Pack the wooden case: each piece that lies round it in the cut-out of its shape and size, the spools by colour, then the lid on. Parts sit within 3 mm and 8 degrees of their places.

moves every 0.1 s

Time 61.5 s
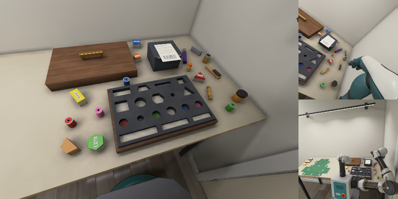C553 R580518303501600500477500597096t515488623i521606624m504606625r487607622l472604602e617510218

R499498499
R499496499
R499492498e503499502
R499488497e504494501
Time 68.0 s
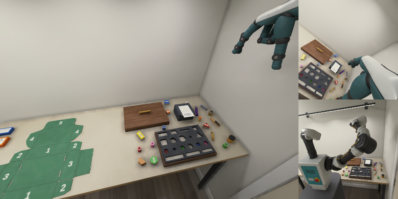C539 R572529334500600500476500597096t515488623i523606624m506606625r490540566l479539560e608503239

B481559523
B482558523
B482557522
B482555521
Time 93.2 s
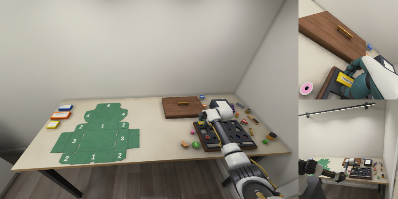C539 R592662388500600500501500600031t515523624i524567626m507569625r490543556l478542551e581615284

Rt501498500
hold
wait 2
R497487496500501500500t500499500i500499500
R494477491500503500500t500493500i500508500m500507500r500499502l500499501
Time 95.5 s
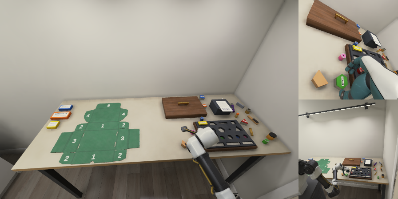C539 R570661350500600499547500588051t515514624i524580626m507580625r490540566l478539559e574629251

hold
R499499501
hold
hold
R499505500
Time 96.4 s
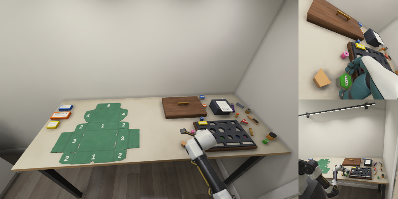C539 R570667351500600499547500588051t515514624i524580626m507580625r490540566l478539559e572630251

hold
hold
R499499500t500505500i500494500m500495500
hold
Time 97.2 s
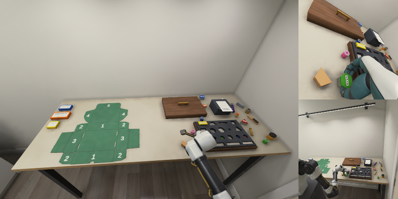C539 R570667351500600500547500588036t515520625i524570626m507571625r490540566l478539559e572631250

Rt500499500i499498500m500495500
Rt500504499i499497499m500499499
Rt501510498i500495498m500498498r500500498l501500499
Rt501516497i500493498m500496498r500500497l501500497
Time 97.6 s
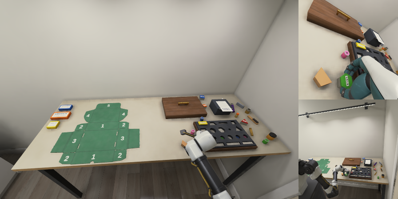C539 R570667351500600500547500588035t515520624i524569625m507570625r490540565l479539559e572631250

hold
Rm499494499r500500497l500500497
Rr500500497
Ri498492498r500500497l500500498
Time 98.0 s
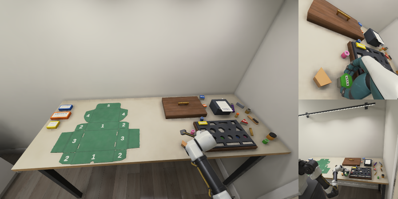C539 R570667351500600500547500588034t514521624i524569625m506570625r490540561l479540555e572631250

Rr500500497l501501498
hold
R499492500m500495498r500501497l500501498
R499481500
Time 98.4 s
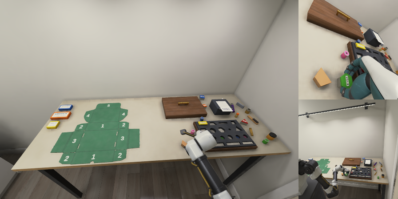C539 R570666351500600500547500588034t514521624i523569625m506570625r491540558l479541552e572630250

R501468502500502500500
R503460505499507500500r499501499l500501499
R506462509499512500500
R507473512500516500500
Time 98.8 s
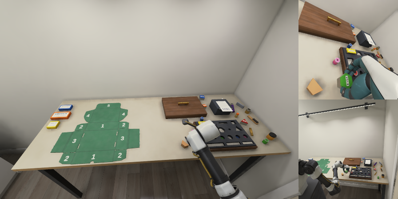C539 R572652353500600500557500582034t514521624i523569625m506570625r490541557l478542551e575629256

R509485513500518500500r500502499
R509492513500519500500
R508495511499516500500
R506497508500513499500
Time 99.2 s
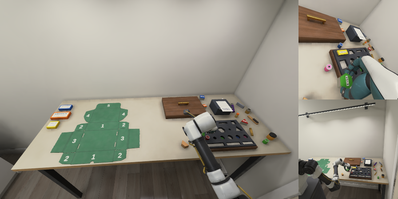C539 R576649358499600500574501567034t514521624i523569625m506570625r490543556l478542551e570629265

R504498505500508499500
hold
hold
hold
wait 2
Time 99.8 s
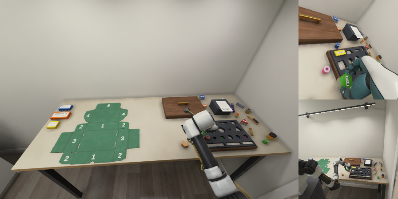C539 R577649359500600500578500563034t514521624i523569625m506570625r490543556l478542551e568629268

B501494500
B502484500
B503473500
B505463499
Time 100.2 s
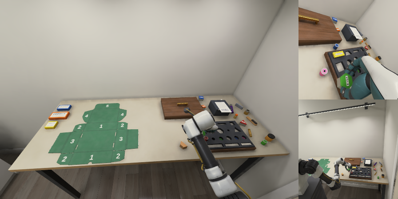C539 R579649359500600500578500563034t514521624i523569625m506570625r490543556l478542551e571628269

B506455499
B506450499
B506450500
B506451499
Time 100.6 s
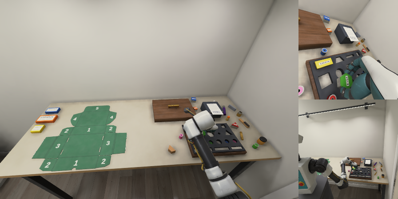C539 R577650359500600500578501563034t514521624i523569625m506570625r490543556l478542551e568628267

B506455499
B505462499
B504471500
B502482500
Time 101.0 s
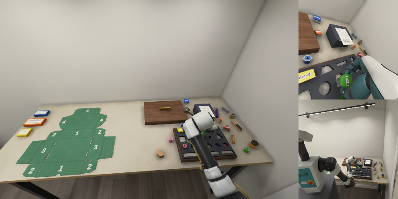C539 R576650358500600500578500563034t514521624i523569625m506570625r490543556l478542551e566629267

hold
hold
hold
hold
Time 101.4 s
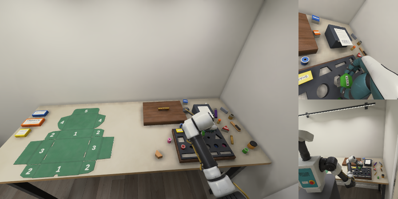C539 R576649359500600500578500563034t514521624i523569625m506570625r490543556l478542551e567629268

hold
hold
hold
hold
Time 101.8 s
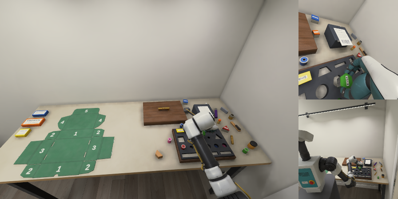C539 R577649359500600500578500563034t514521624i523569625m506570625r490543556l478542551e568628268

hold
R500498501500504500500
R504500503500508500500
R505506504500510499500
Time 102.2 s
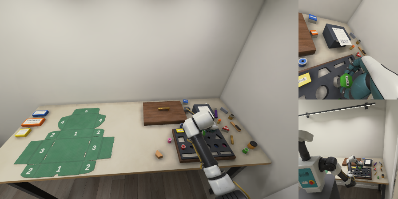C539 R578649359500600500581500559034t514521624i523569625m506570625r490543556l478542551e567628269

R505513503500510499500
R502518502
R500518500
R499512499t500514498i500493499
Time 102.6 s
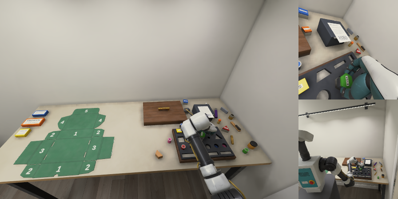C539 R579656360500600500586500552034t514521624i523569625m506570625r490543556l478542551e564629270

hold
hold
hold
hold
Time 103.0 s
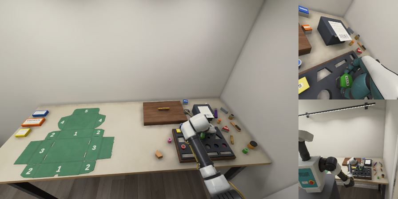C539 R579658360501600500586500552034t513521625i524569626m506570625r490543556l478542551e564629269

hold
Rt502513497
hold
R500498499
hold
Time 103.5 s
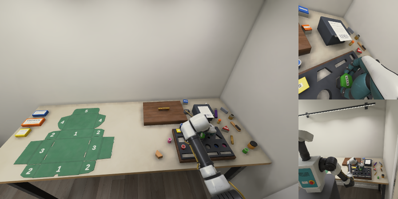C539 R580658360501600500586500552034t514521624i524569626m506570625r490543556l478542551e564629269

R499498499500501500500
hold
hold
R499499500
R499500501
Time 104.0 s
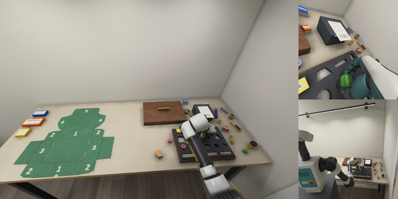C539 R580658360500600500586500551034t514521624i524569626m506570625r490543556l478542551e564629269

R499501501
R499501500
R499502499
R499502499
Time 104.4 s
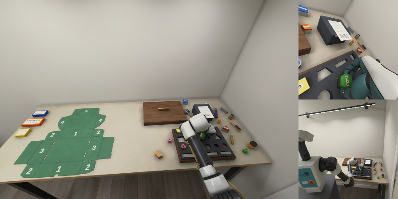C539 R580659361500600500586500551034t514521624i524569626m506570625r490543556l478542551e564630269

R499502499t503513498i499492498
R499501500
hold
hold
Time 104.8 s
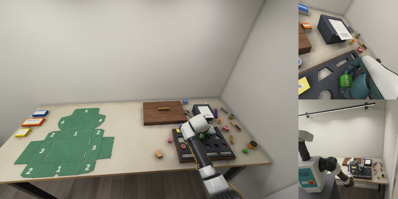C539 R580660361500600500586500551034t515521624i524569626m506570625r490543556l478542551e563630269

hold
R499501499
R499503499
R499505499
R499504499t501510498i499494499m500496499
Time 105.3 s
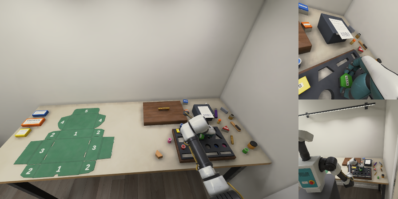C539 R580661361500600500586500551034t515521624i524569626m506570625r490543556l478542551e563630269

Rt500503500i500498500m500499500
Rt500499500i500501500m500501500
R499499500t500497500i500503500m500503500
Rt500496500i500505500m500505500
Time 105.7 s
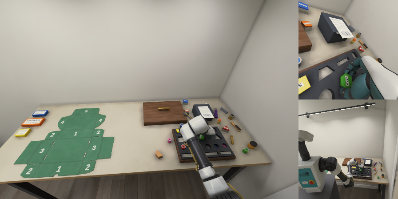C539 R580662361500600500586500551038t515519625i524571626m506572625r490543556l478542551e563630269

hold
Rt500499500m500502500
hold
Ri500502500
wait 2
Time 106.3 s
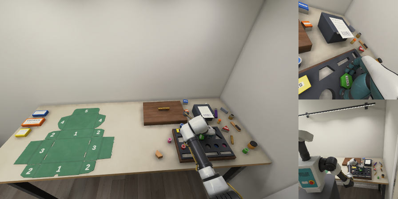C539 R580662361500600500586500551043t515517625i524574626m506575625r490543556l478542551e563630269

R497487502500501500500
R493477507500503500500t500502500i500499499r500497510l501497508
R482476521500506500500t501506499i499495499m500498500
R471485533500510500500t501510498i499493499m500496499r500499505l500499504
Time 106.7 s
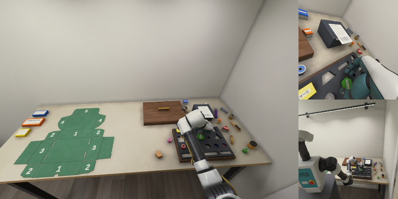C539 R575656366500600500589500546038t515520624i524572625m506574625r490540565l479539558e559629275

R463492542500512500500t500502500i500499500m500499500r500500502l500500502
R461496543500512500500t500505500i500499500m500497500r500501500l500501500
R463500541500512500500t499497501i500503501m500500501r500500502l500500502
R467503537500511500500l500500501
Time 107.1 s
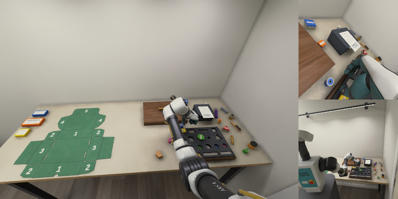C539 R561655383500600499595500530034t515523624i524571626m506572625r490541565l479539559e540621293

R479510523501507500500
R491516509501503500500t500499500
R498514499
hold
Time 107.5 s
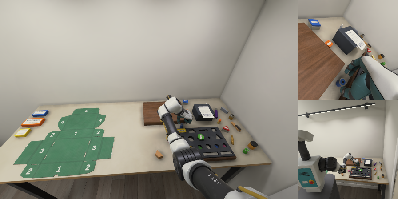C539 R557660387500600500597500526036t515521624i523572626m506572626r490540566l478539560e534615300

hold
hold
hold
R500505499
R500511499
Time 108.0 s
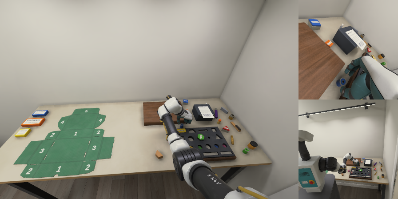C539 R557661387500600500597500526036t515521624i523572626m506572626r490540566l478539560e534615300

R500514498
R500512498
R499507498
hold
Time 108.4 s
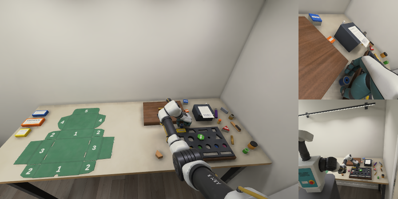C539 R557667387500600500597500526036t515521624i523572626m506572626r490540566l478539560e534615299

R499498499
Rt500505500i500493500m500494500
hold
Rt500505500i500493499m500494499
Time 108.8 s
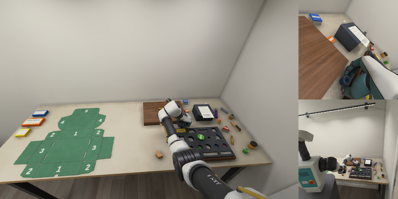C539 R557667387500600500597500526028t515525624i523567626m506568626r490540566l478539560e534615300

Rt500504500i500493499m500494499
Rt500504500i500494500m500495500
Rt500504500m500496500
Rt500499500i500501500m500496500
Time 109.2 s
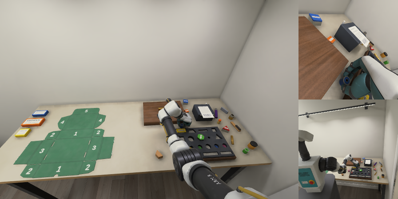C539 R557667387500600500597500526019t515528625i524561626m506562625r490540566l478539560e534615300

Rt500503499i500497499m500499499
Rt501509498i499495499m500498499r500500498l500500499
Rt501511497i499494498m500497498r500500497l501500497
hold
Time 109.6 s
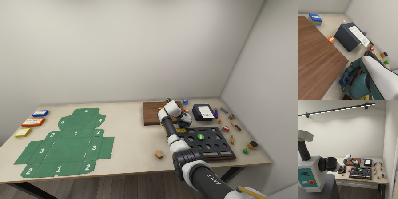C539 R557667387500600500597500526018t515529624i524561626m506562625r490540564l479539558e534615300

Rt501510498m500496499r500500497l501501497
Ri499494499r500500497
Rr500500497l500500498
Rt501510497m500495498r500500497l500500498
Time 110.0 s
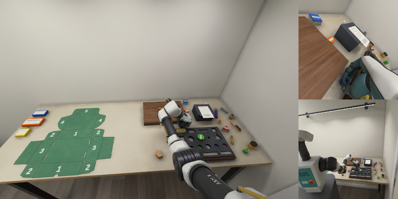C539 R557667387500600500597500526017t515529624i524561626m506562625r490540560l479540555e534615300

Rt501511497i499493498l500500498
R500493499r500501497l500501498
R500482498l500501498
R505469494t501512497m499495498l500501498
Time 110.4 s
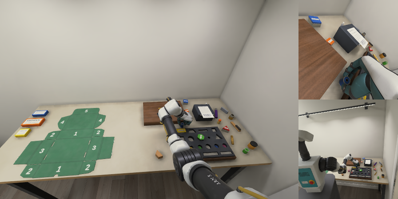C539 R558662387500600500597500526017t515529624i524560626m507561625r490541557l478541552e534615299

R512460487r499501499
R522464477499499500500r499501499l500501499
R531474469t501513497i499492497m500494498
R537487463499498500500r500501499
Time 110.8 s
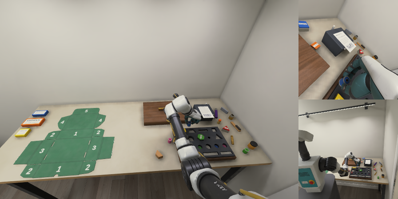C539 R567651378500600500596500527017t515529624i524560626m506561625r490542556l478542551e542620294

R539494462
R539498461500498499500i498493498m500495498
R539498461
R539498461500499500500
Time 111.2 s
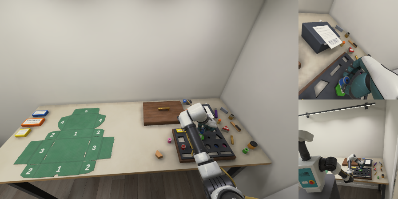C539 R583650362500600500596500529017t515529625i524560626m506561625r490543556l478542551e560626280

R539498462500499500500
R537501464
R534506466499499500500
R524511475
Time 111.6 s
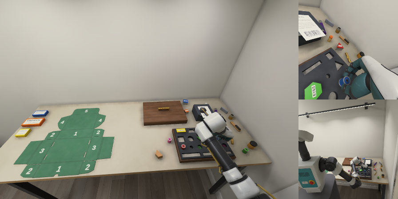C539 R597652349500600500595500531017t515529625i524560626m506561625r490543556l478542551e583622265

R512516487500499500500
R502515496
hold
hold
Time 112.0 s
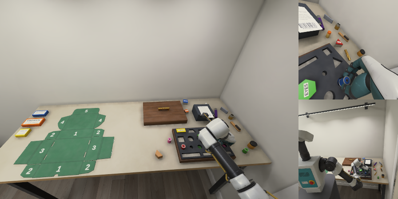C539 R599657347500600500595500531017t515529625i524560626m506561625r490543556l478542551e587621259

R499499501
hold
hold
R499498501
R499498502
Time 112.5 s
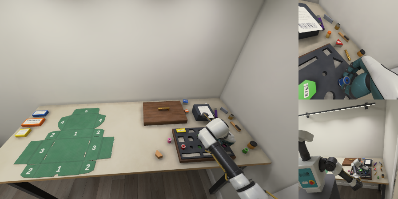C539 R599657347500600500595500531017t515529625i524560626m506561625r490543556l478542551e587621260

R499499502
R499500501
R499500500
R499501500
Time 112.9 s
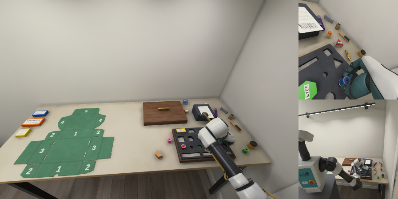C539 R599657348500600500595500531017t515529625i524560626m506561625r490543556l478542551e586621260

R499502500
R499502500
R499501500
R499501499
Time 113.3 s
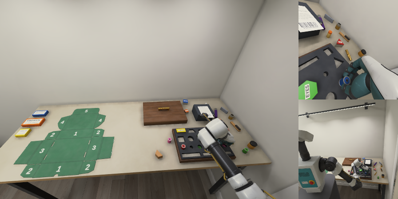C539 R599659348500600500595500531017t515529625i524560626m506561625r490543556l478542551e586622260

R499501499
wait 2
R499498500
hold
R499500500
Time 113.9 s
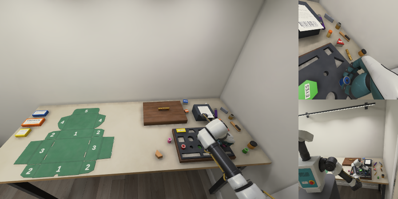C539 R599659348500600500595500531017t515529625i524560626m506561625r490543556l478542551e586622260

R499505500
R499506500t501507499i499496499m500497499
R499503500t500501500i500499500m500499500
Rt500498500i500502500m500502500
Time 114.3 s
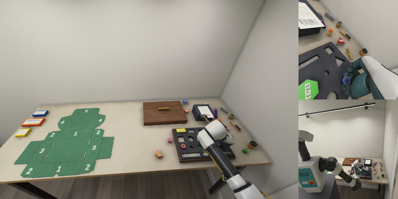C539 R599661348500600500595500531019t515527625i524561626m506561626r490543556l478542551e585623259

Rt500496500i500504500m500505500
Rt500495499i500509499m500507499r500499502l500499501
Rt500497500m500506500r500497503l501498505
Rt500501500i500504500m500503500r500498506l500499503
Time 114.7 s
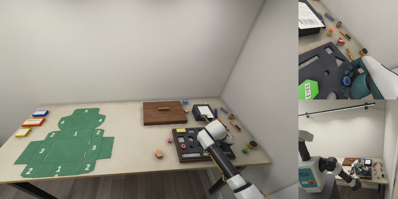C539 R599661348500600500595500531031t514523625i524569625m506569625r490540559l478540554e585623259

Rr500499504l501498504
Ri500499500r500500503l501498503
Rr500500502
Rr500500502l500500502
Rr500500502
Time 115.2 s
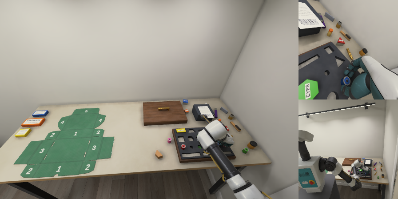C539 R599661348500600500595500531028t515525625i524568625m506569625r490540564l479539558e585623259

Rr500500502l500500502
R499497500r500500502
R497488502500501500500
R493479506500502500500m500499500
R482477516500506500500
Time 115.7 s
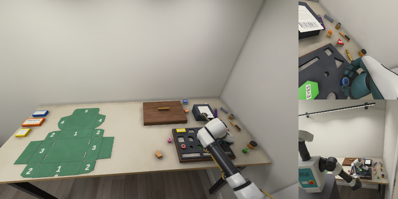C539 R598658349500600500595500530028t515525625i524568625m506569625r490540566l479538559e584622261

R471482527500510500500
R462489535499513500500
R459495537499514500500
R459499536500514500500
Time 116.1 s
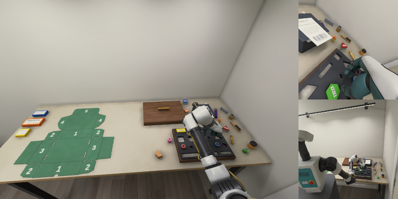C539 R586653361500600499599501514028t515525625i524568625m506568625r490540566l479538559e562626279

R462499534500513500500
R469498527500510500500
R478497519500507499500
R489498509501504499500
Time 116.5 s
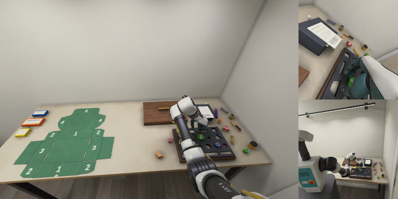C539 R574653372500600499600500499028t515525625i524568625m506568625r490540566l479538559e546620293

R496498502
hold
hold
hold
